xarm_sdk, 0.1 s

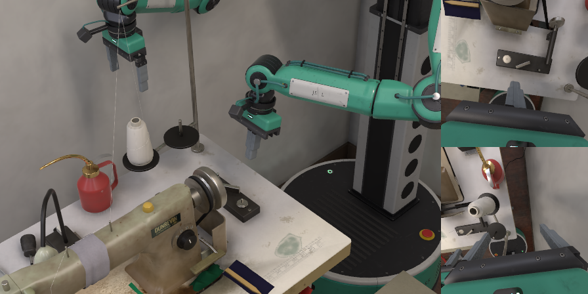R 670 -216 1027, 0 0 -100, 0 -100 0, 110. L 541 74 888, 21 0 -98, -1 -100 0, 0. Camera 1431 1064 1999, -49 -60 -63, -76 65 -4
right.set_servo_cartesian([669.5, -216.5, 1026.7, 179.9, 0.1, 0.0])
right.set_gripper_position(850)
left.set_servo_cartesian([541.0, 74.1, 888.0, 179.9, -12.1, -0.5])
left.set_gripper_position(0)

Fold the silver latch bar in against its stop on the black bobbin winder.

right.set_servo_cartesian([669.6, -216.3, 1026.8, 179.9, 0.1, 0.0])
left.set_servo_cartesian([543.0, 72.6, 878.6, 179.9, -12.1, -0.5])
